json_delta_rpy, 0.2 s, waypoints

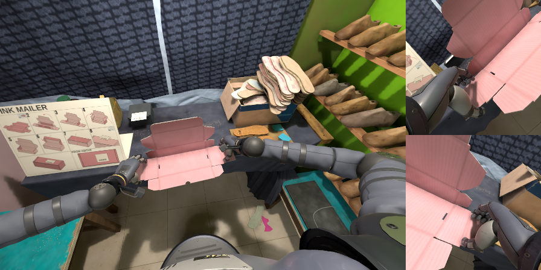R 504 -182 768, 4 21 -98, 100 1 4, 57, tips 19 10 124, 21 81 125, 3 83 124, -13 82 121, -27 85 109. L 473 197 764, 29 -8 -95, -92 25 -31, 74, tips 16 -1 124, 21 -90 125, 4 -90 125, -12 -91 122, -28 -93 108. Base. Head -10 50. Camera 122 -13 1377, 64 -11 -76, -17 -98 0

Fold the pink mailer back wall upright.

{"right": {"position": {"x": -2.3, "y": -0.2, "z": -14.3}, "rotation": {"roll": 0.1, "pitch": 0.8, "yaw": 0.2}, "grip": 0.56, "thumb": {"thumb_x": -3.8, "thumb_y": 3.1, "thumb_z": 0.4}, "index": {"index_x": -0.1, "index_y": -0.5, "index_z": 0.0}, "middle": {"middle_x": 1.1, "middle_y": -1.8, "middle_z": 0.8}, "ring": {"ring_x": 0.3, "ring_y": 1.0, "ring_z": 0.6}}, "left": {"position": {"x": 15.5, "y": 1.2, "z": -1.1}, "rotation": {"roll": 0.0, "pitch": 0.0, "yaw": -2.0}, "grip": 0.74, "thumb": {"thumb_x": -1.0, "thumb_y": -3.0, "thumb_z": 0.0}, "index": {"index_x": 0.0, "index_y": -0.2, "index_z": 0.0}, "middle": {"middle_x": 0.0, "middle_y": -0.2, "middle_z": 0.0}, "ring": {"ring_x": 0.0, "ring_y": -0.2, "ring_z": 0.0}, "little": {"little_x": 0.1, "little_y": -0.1, "little_z": 0.2}}}
